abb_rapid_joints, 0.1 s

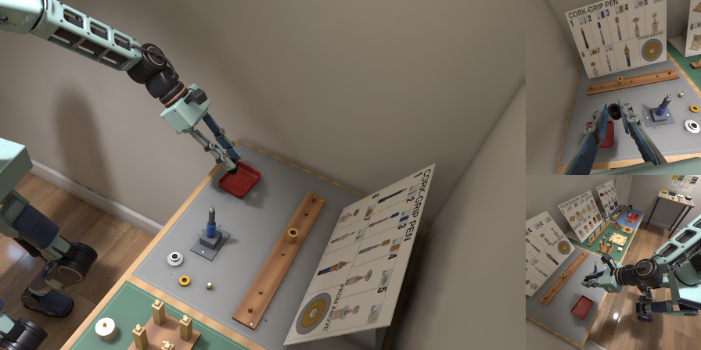R joints -16 23 23 108 -79 37 -79, 611 244 178, 74 -6 -67, -8 -100 0, 24. Torso joints 262. Base. Camera 828 -483 963, -12 66 -74, 95 29 11
MoveAbsJ [-16.0,22.7,22.9,107.7,-78.8,36.8,-79.3], vmax, fine, tool0;
g_MoveTo 24.5;
Set_torso [262.4];
Set_base [0.0,0.0,0.0];

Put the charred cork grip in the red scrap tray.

MoveAbsJ [-19.8,27.6,22.2,106.2,-85.4,36.2,-73.5], vmax, fine, tool0;
g_MoveTo 19.2;
Set_base [0.1,0.0,0.0];
